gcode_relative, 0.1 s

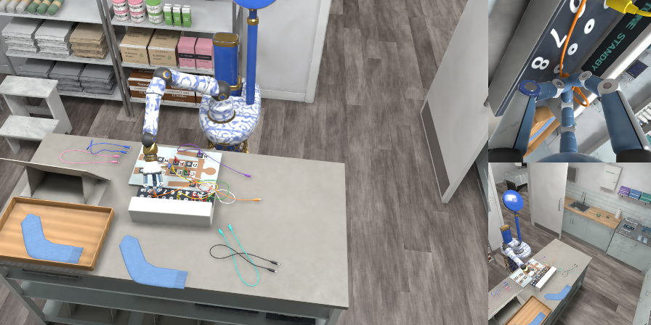R 653 -235 85, 70 18 -69, 68 16 72, 0, tips 0 -5 142, 10 1 144, -10 1 144. Base. Camera 1857 306 1796, -64 -6 -76, -11 99 1

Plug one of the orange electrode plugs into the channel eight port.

G91 G1 X-0.5 Y0.0 Z4.0 A0.0 B0.0 C0.0 S17.4
